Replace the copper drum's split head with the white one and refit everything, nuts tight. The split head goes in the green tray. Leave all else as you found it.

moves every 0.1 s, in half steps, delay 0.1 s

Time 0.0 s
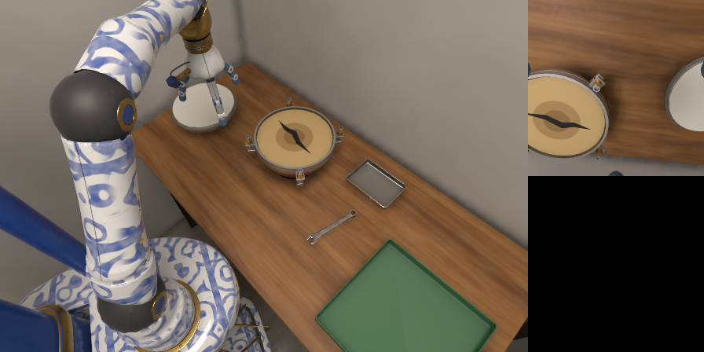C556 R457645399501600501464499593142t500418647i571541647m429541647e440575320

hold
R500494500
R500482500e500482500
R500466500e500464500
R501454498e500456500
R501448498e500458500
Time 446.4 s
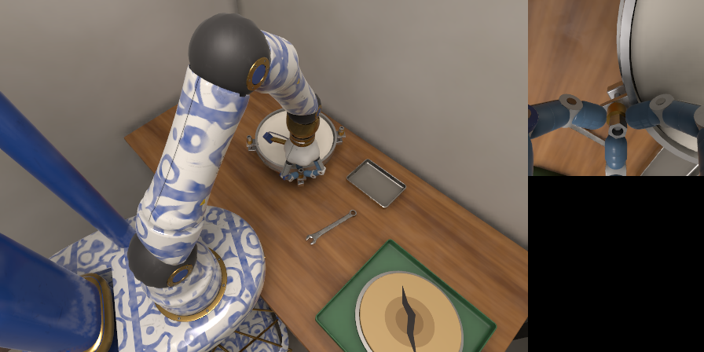C556 R510692372500600500572500570018t500483633i515509633m486508632e485566330

R500498500500382500500e535508472
R500498500500382500500
R500500500502382501500
R500500500502384501500
R500498500502382501500
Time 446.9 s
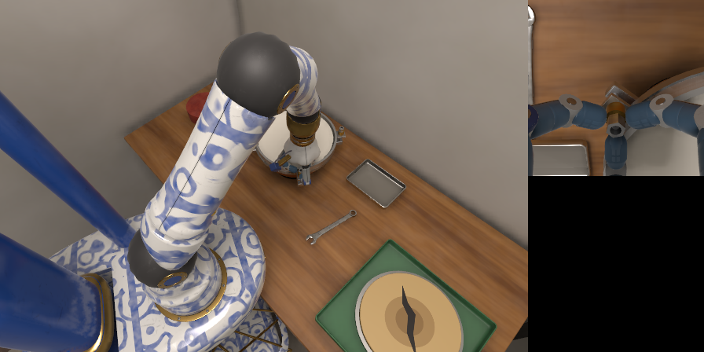C556 R510692372500600500469500595018t500483633i515509633m485508632e494568323

R500498500502382501500
R500500500503384499500
R500500500501386498500
R501498498501386498500
R500498500502382501500
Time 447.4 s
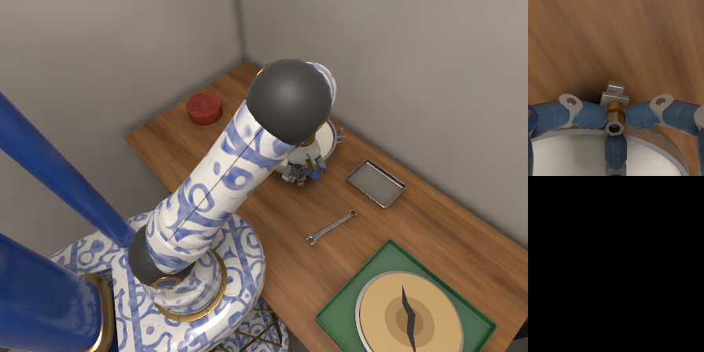C556 R510692372500600500401500513018t500483633i515509633m485508632e502572316

R500500500502392501500t500505500i495497500m504498501
R500500500501408498500
R500500500501438498500t500505500i495497500m504498500
R500500500500472500500t500499499i500500499m505497499
Rt500502498i497498497m503498498
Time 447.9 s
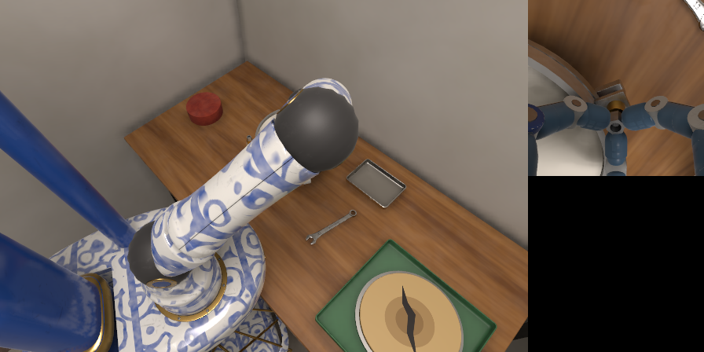C556 R510692372500600500429500430011t500486633i512507634m488507633e509577310

Rt500504497i494496495m505497496
R501498498
R501498498500526500500
R500500500500574500500
R500500500499608502500t500504498m505497496
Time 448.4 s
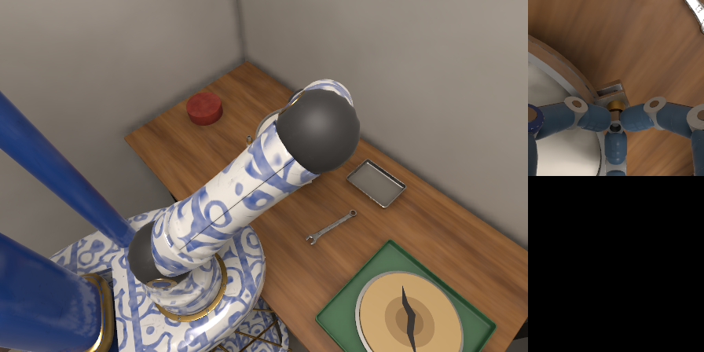C556 R510692372500600500420500439009t500487632i511506632m489506633e507576312

R498500499499618502500t500504497i494496496m506497496
R498500499499616502500t500505497m507497495
R498500499497618501500
R498500499497618501500i494496496
R498500499498616499500
